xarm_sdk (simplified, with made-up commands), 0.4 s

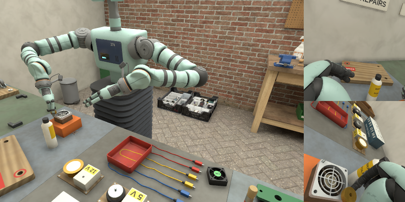R 478 -19 101, 0 -2 -100, 51 86 -2, 17, tips 12 19 104, 12 61 105, 6 37 55. L 435 228 219, 0 -82 -58, -100 0 0, 81, tips 13 10 103, 18 -89 104, 3 -89 105. Base. Camera 889 740 544, -78 -44 -45, -50 86 3
right.set_servo_cartesian([478.5, -18.6, 101.4, -179.1, 0.3, 149.5])
right.set_gripper_position(178)
right.move_thumb(12.1, 19.4, 103.8)
right.move_index(12.1, 60.5, 105.3)
right.move_middle(5.6, 37.2, 54.5)
left.set_servo_cartesian([435.0, 228.1, 218.9, -179.9, -54.8, -89.8])
left.set_gripper_position(850)
left.move_thumb(12.7, 10.3, 103.3)
left.move_index(17.8, -89.0, 104.3)
left.move_middle(3.4, -89.5, 105.3)
base.move(0.0, 0.0, 0.0)

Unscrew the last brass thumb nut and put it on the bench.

right.set_servo_cartesian([478.7, -16.7, 102.2, -179.9, 0.1, 97.8])
right.set_gripper_position(183)
right.move_thumb(13.1, 18.4, 104.8)
right.move_index(12.1, 60.1, 105.3)
right.move_middle(5.5, 36.2, 60.5)
left.set_servo_cartesian([435.2, 228.4, 218.8, -179.9, -54.7, -89.8])
